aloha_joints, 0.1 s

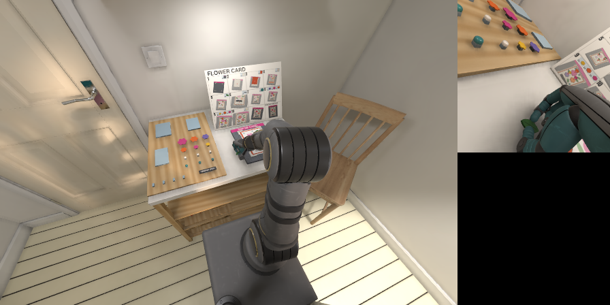R joints 7 9 -13 129 72 24 -96, 459 -57 -3, 4 1 -100, 97 25 5, 4, tips 15 25 90, 16 48 91, 6 36 58. Torso joints 431. Base. Head -18 50. Camera 12 135 579, 61 -20 -77, -31 -95 0
[0.114, 0.156, -0.222, 2.245, 1.255, 0.415, -1.683, 0.05, 0.015, 0.025, 0.090, 0.016, 0.048, 0.091, 0.006, 0.036, 0.058, 0.431, 0.000, 0.000, 0.000, -0.313, 0.873]

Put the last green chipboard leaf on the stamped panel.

[0.106, 0.144, -0.227, 2.241, 1.216, 0.416, -1.640, 0.01, 0.014, 0.027, 0.089, 0.016, 0.044, 0.090, 0.006, 0.036, 0.055, 0.431, 0.000, 0.000, 0.000, -0.311, 0.873]
